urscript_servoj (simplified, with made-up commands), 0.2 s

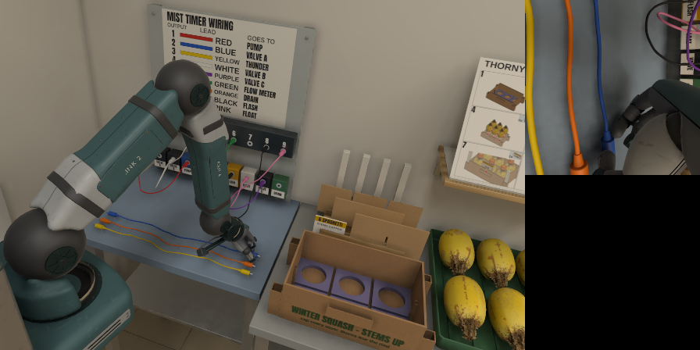R joints 12 48 124 -36 -59, 547 -125 3, 21 -57 -79, 84 52 -15, 9, tips 17 30 106, 18 64 108, 6 44 75. Torso joints 705. Camera -190 -500 779, 76 39 -52, 50 -86 9
servoj([0.2088, 0.8312, 2.1680, -0.6218, -1.0211])
rq_move(230)
set_thumb([0.017, 0.030, 0.106])
set_index([0.018, 0.064, 0.108])
set_middle([0.006, 0.044, 0.075])
set_torso([0.705])

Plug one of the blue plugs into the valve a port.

servoj([0.2072, 0.8514, 2.1770, -0.7028, -1.0057])
set_thumb([0.017, 0.030, 0.107])
set_index([0.018, 0.065, 0.108])
